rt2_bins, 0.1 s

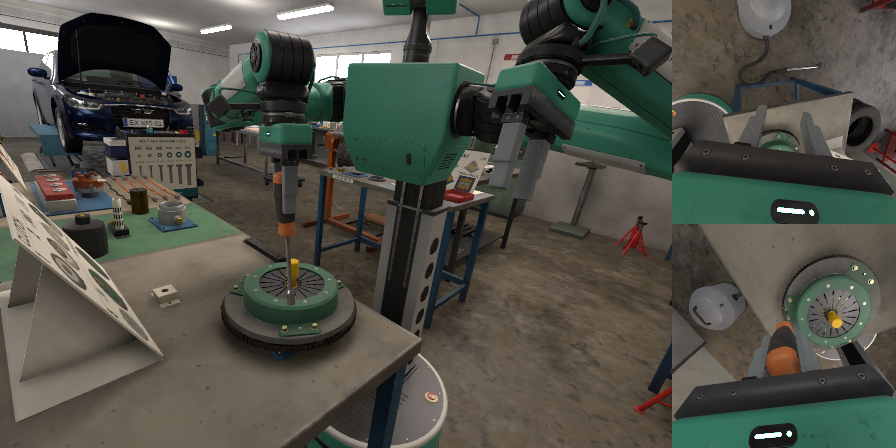R 602 108 296, 1 10 -100, -38 -92 -9, 29. L 509 404 380, 32 4 -95, 90 -33 29, 45. Base. Camera 948 489 445, -74 -59 -33, -64 76 9

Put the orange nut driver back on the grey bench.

0 129 127 129 131 124 146 254 129 124 128 122 130 140 150 128 128 128
